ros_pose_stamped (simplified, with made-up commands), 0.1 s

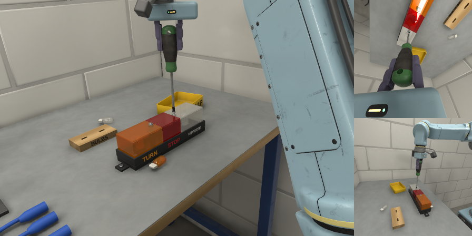R 551 -218 238, 2 -2 -100, 77 64 1, 31. Camera 87 220 352, 64 -65 -42, -73 -69 -5
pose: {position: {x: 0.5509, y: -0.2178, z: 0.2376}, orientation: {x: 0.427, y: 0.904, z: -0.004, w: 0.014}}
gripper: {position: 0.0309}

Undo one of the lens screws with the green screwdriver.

pose: {position: {x: 0.5458, y: -0.2130, z: 0.2346}, orientation: {x: 0.211, y: 0.977, z: -0.004, w: 0.012}}
gripper: {position: 0.0219}
